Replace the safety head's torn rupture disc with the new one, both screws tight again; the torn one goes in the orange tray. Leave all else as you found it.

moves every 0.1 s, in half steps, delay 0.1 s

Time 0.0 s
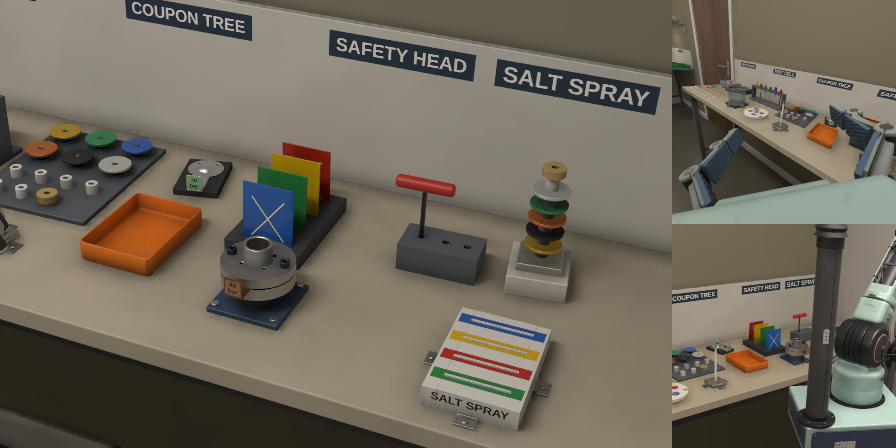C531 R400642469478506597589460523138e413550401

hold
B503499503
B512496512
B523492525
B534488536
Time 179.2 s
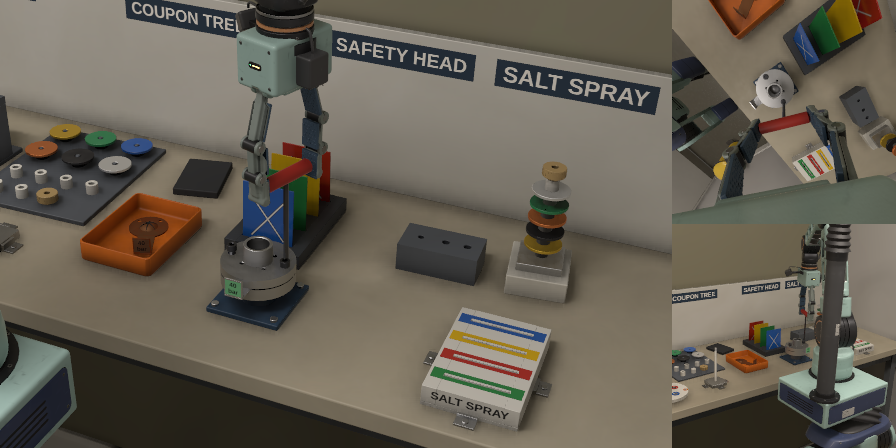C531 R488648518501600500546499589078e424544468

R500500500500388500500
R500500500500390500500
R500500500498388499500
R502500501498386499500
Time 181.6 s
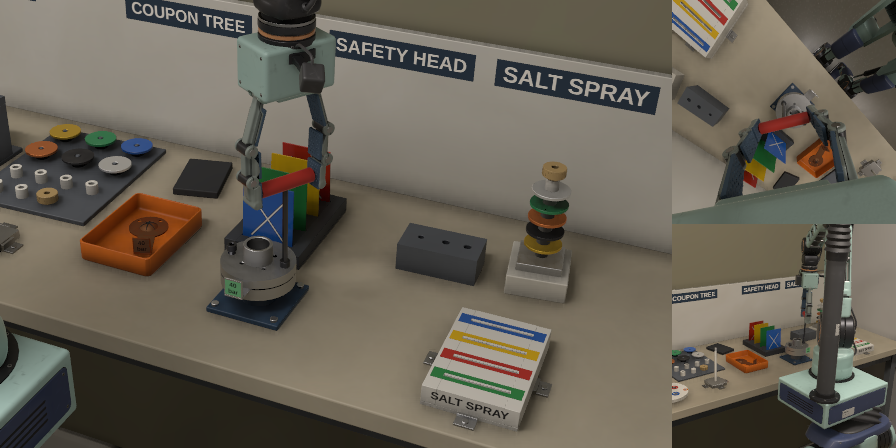C531 R488650518500600501410500455078e427544465

R502500501502606501500
R503500499502608501500
R502500501501608498500
R502500501500608500500
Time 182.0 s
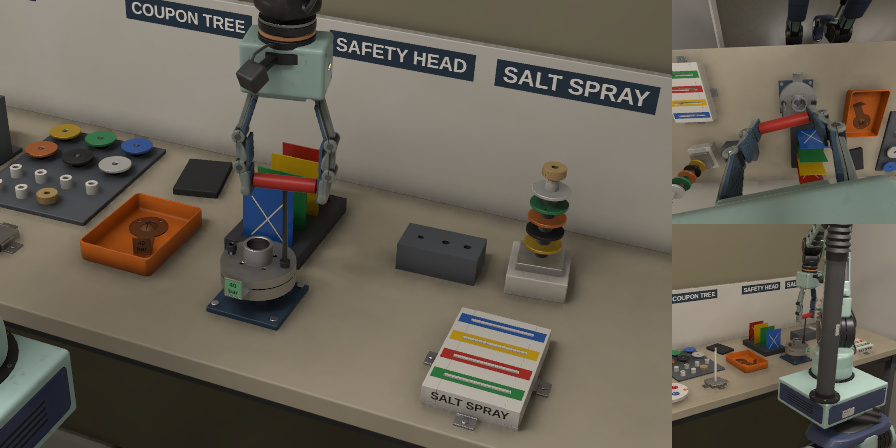C531 R488650518499600501403499524078e427544466

R503500499500608500500
R501500498503608499500
R501500498501606498500
R500500500500608500500
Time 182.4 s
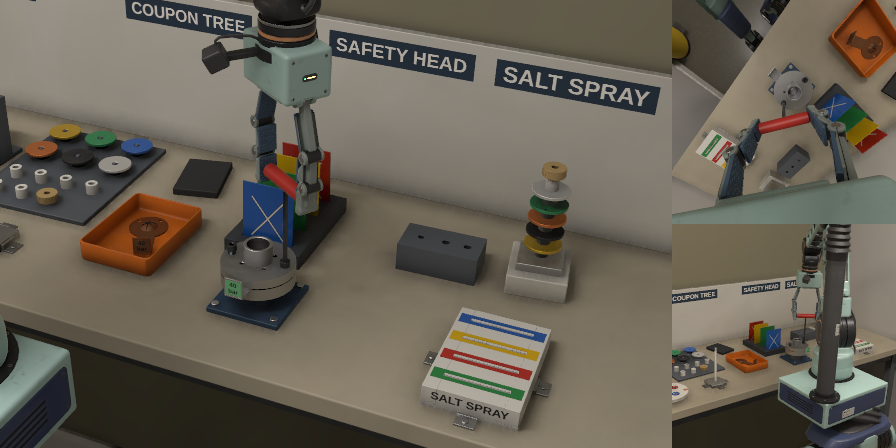C531 R488650518500600501452499588078e426544467

R500500500500608500500
R500500500500610500500
R500500500500608500500
R500500500502606501500
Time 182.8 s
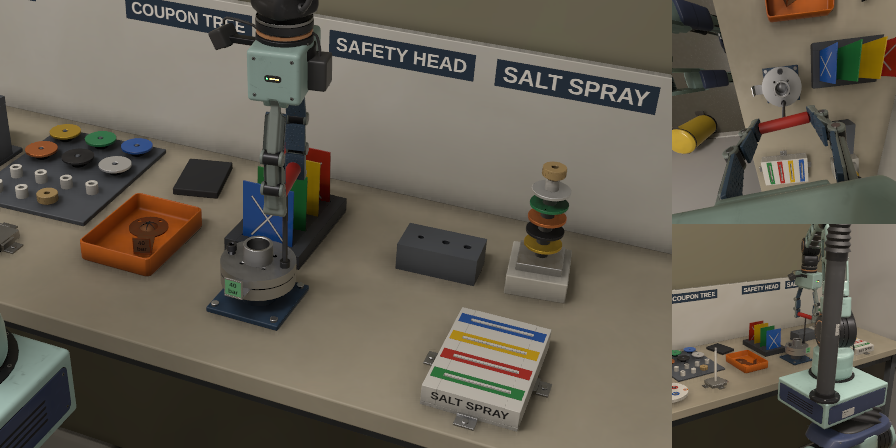C531 R488650518501600500531499595078e425544468

R500500500502606501500
R500500500500606500500
R500500500500608500500
R500500500503606499500
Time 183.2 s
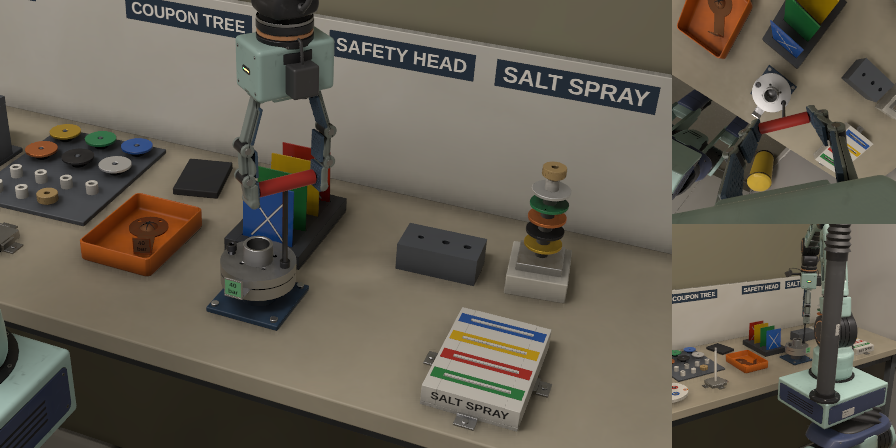C531 R488650518500600500590500543078e424544469

R500500500503606499500
R501500503500610500500
R501500503500600500500
R502500501501560498500
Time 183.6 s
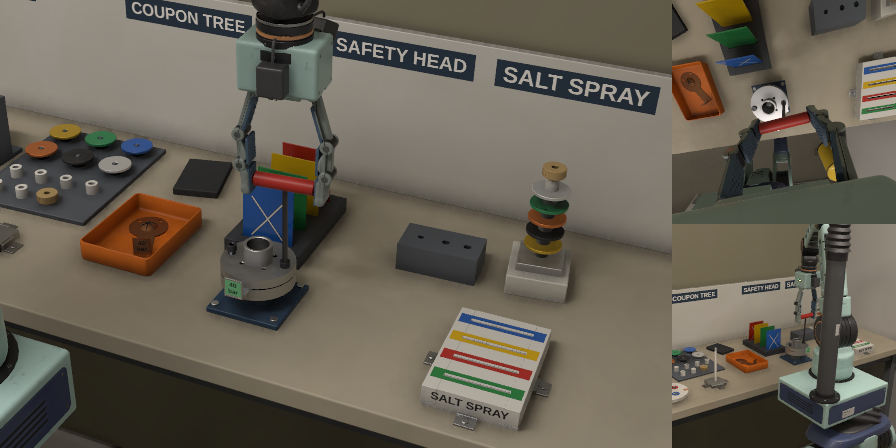C531 R488650518500600499593500464078e423544471

R501500498501522498500
hold
hold
R500498500501488498500
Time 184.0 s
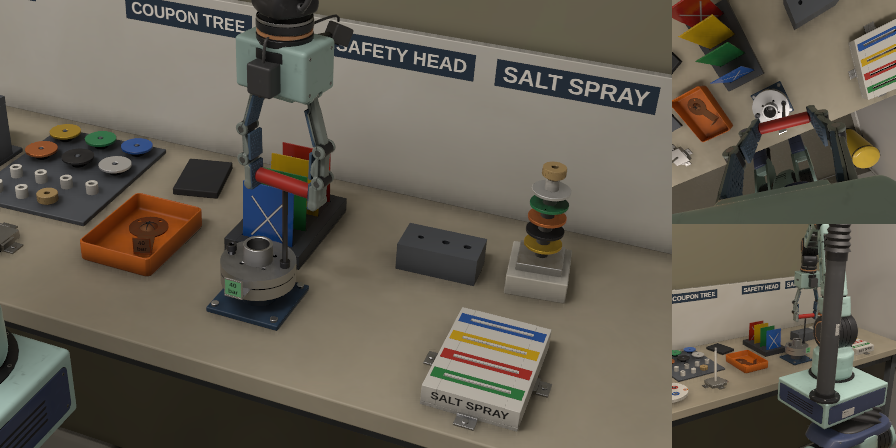C531 R488650518500600500585500448078e423544471

R500498500501478498500
R502494501500484500500
R502492501
R500486500498498499500
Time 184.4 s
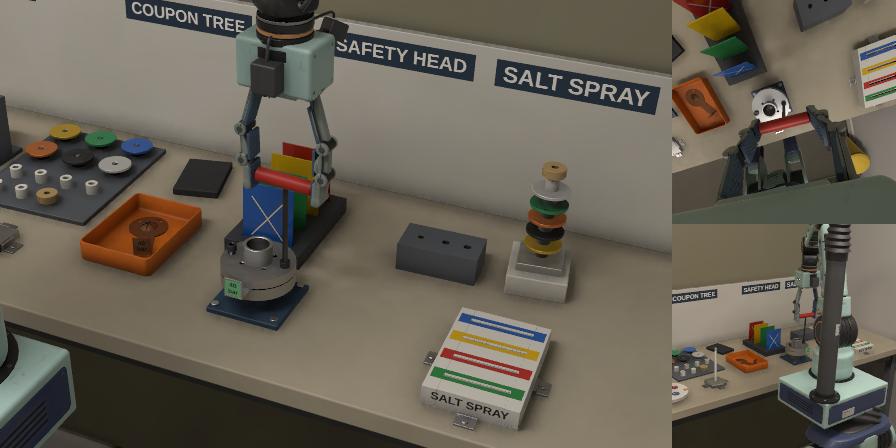C531 R488649518500600500590500457078e423544471

R498480499499492497500
R497474501500476500500
R496474502500456500500
R493476503500428500500
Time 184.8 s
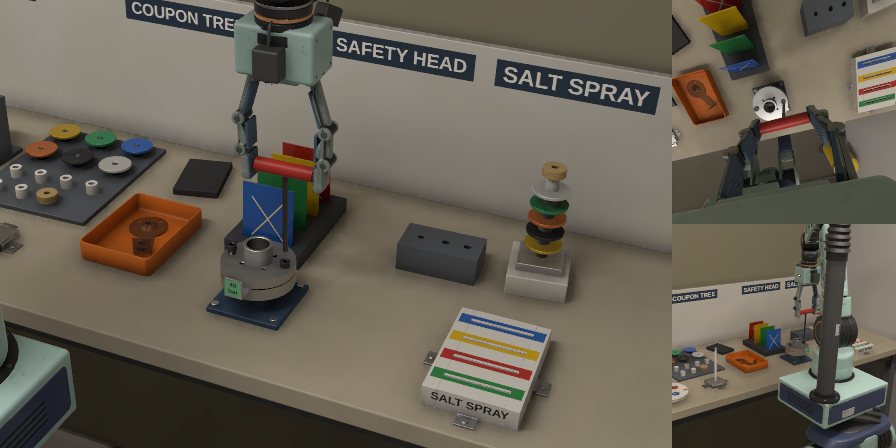C531 R488645518501600500595499470078e422544469

R492476502500408500500
R491478504500398500500
R491478504498392499500
R491478504498390499500
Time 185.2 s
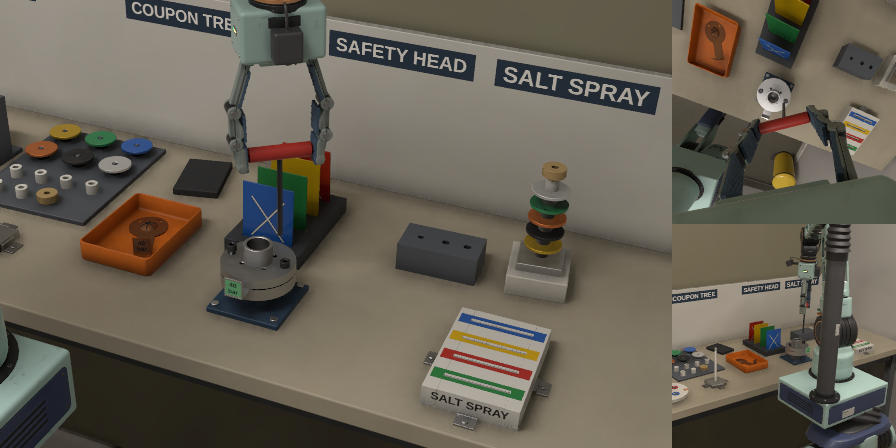C531 R486640519501600501592499539078e420543466

R491478504499388502500
R491480504499388502500
R491480504500388500500
R491480504500390500500
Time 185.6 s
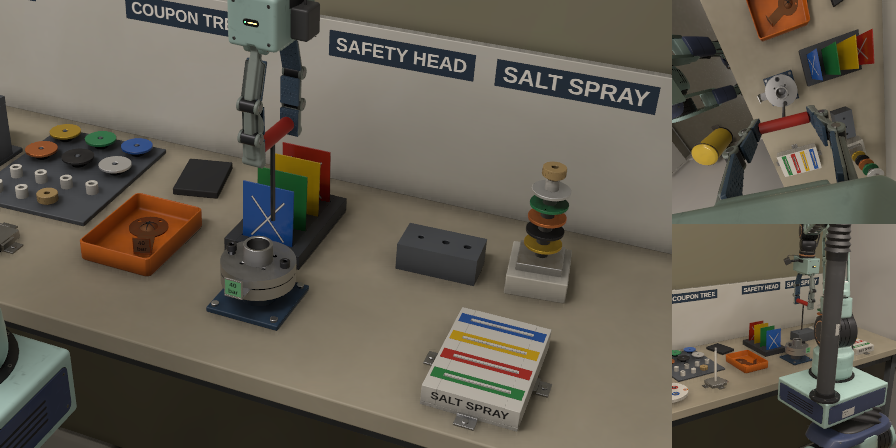C531 R484635520500600501531500595078e419542464

R491480504500388500500
R487486506498388499500
R482490506499388497500
R479496508500388500500
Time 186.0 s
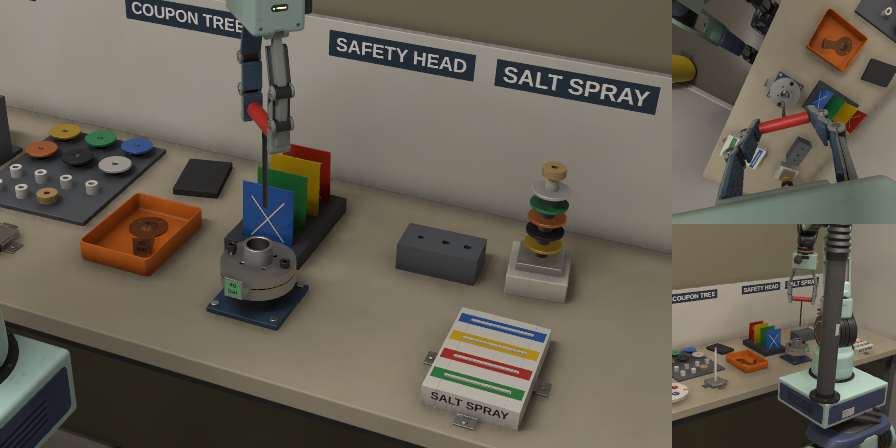C531 R481631521500600500449500586078e418542463

R479500508500388500500
R480504509500390500500
R481506507500388500500
R482510506500388500500
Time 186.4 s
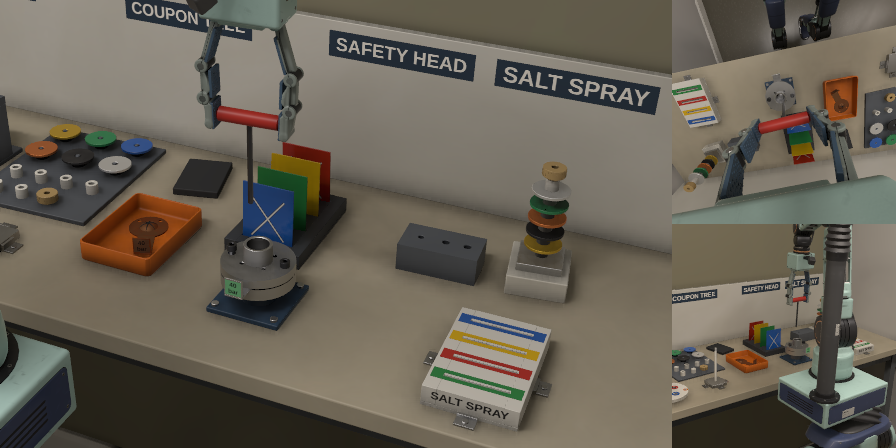C531 R476632522499600500400499508078e417542462

R484514507501388498500
R484516507501386498500
R484516507499388497500
R485514505498400499500
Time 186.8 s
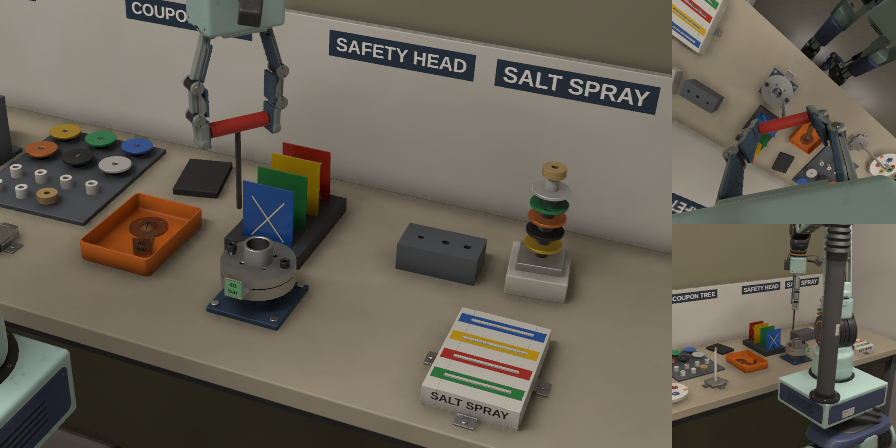C531 R473635524499600500421500438078e416541461

R488512504500416500500
R491508504500440500500
R495504501500462500500
R497502501500482500500
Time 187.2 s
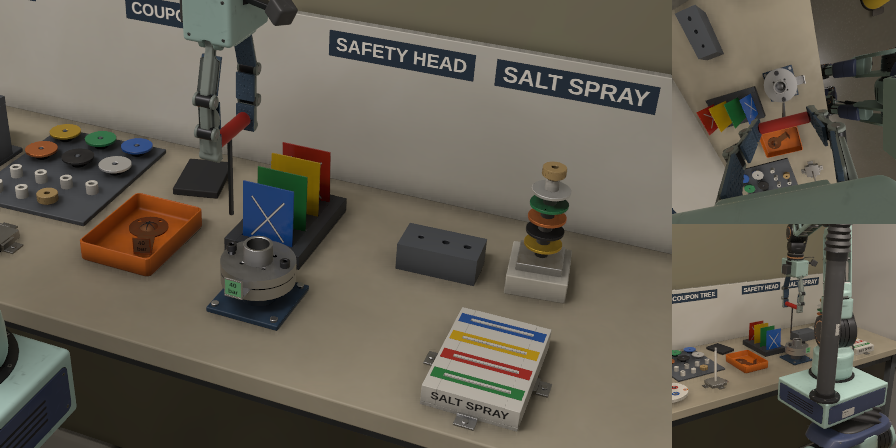C531 R471637525500600500468499405078e416541461

hold
hold
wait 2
R500504500
R500512500
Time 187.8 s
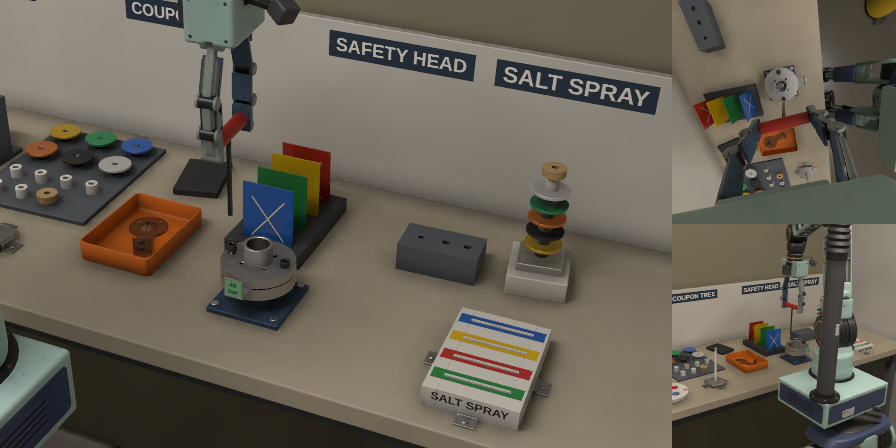C531 R471637525500600500471499404078e416541461

R500520500
R500526500
R501530498
R501528498501500498500
